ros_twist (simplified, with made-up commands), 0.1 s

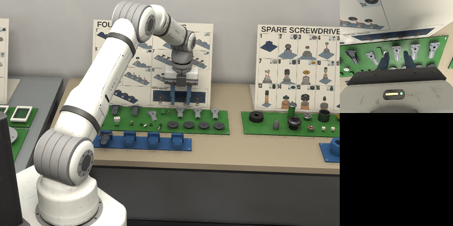R 690 217 51, 0 0 -100, 67 -74 0, 40. Base. Camera -545 -913 1024, 62 59 -52, 70 -71 2

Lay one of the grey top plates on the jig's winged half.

twist: {linear: {x: 0.012, y: 0.000, z: -0.002}, angular: {x: 0.00, y: 0.00, z: 0.00}}
gripper: {position: 0.040}
cmd_vel: {linear: {x: 0.000, y: 0.000}, angular: {z: 0.00}}
